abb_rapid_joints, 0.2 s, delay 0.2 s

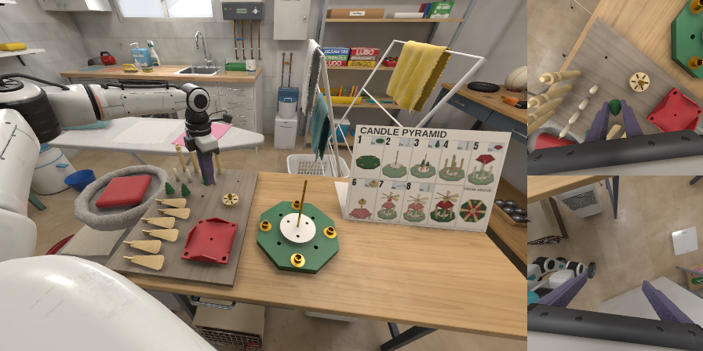R joints 50 124 -57 133 -75 75 -167, 222 -458 133, 0 0 -100, 1 -100 0, 128. L joints 112 65 -121 83 100 -83 -6, 471 463 97, -4 2 -100, -36 -93 0, 27. Torso joints 391. Base. Head 31 39. Camera 143 45 511, 66 40 -63, 52 -85 0
T_ROB_R: MoveAbsJ [50.2,124.0,-57.0,133.1,-75.3,74.6,-167.2], vmax, fine, tool0;
T_ROB_R: g_MoveTo 128.0;
T_ROB_L: MoveAbsJ [112.2,64.8,-121.1,82.8,100.3,-83.2,-6.3], vmax, fine, tool0;
T_ROB_L: g_MoveTo 26.8;
Set_torso [390.6];
Set_base [0.0,0.0,0.0];
Set_head [31.4,39.0];

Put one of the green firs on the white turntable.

T_ROB_R: MoveAbsJ [50.3,124.0,-56.9,133.0,-75.1,74.7,-167.2], vmax, fine, tool0;
T_ROB_L: MoveAbsJ [113.5,50.0,-118.3,78.2,106.5,-86.5,-0.8], vmax, fine, tool0;
T_ROB_L: g_MoveTo 0.0;
Set_head [31.2,38.9];
